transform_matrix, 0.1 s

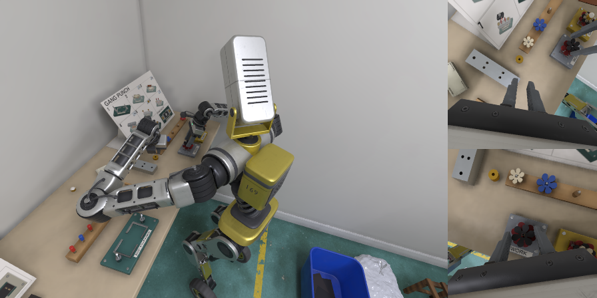R 402 -85 62, 23 32 -92, 80 -59 0, 47. L 395 124 129, 30 -30 -91, -71 -70 -1, 20. Base. Camera -209 536 787, 40 -64 -65, -78 -61 13
right matrix: 0.547 0.805 0.232 0.402 0.740 -0.594 0.317 -0.085 0.393 -0.002 -0.920 0.062; gripper: 0.047
left matrix: 0.635 -0.710 0.303 0.395 -0.645 -0.704 -0.297 0.124 0.424 -0.007 -0.906 0.129; gripper: 0.020
base: 0.000 0.000 0.000

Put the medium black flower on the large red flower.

right matrix: 0.546 0.805 0.232 0.402 0.740 -0.594 0.317 -0.085 0.393 -0.001 -0.920 0.057; gripper: 0.041
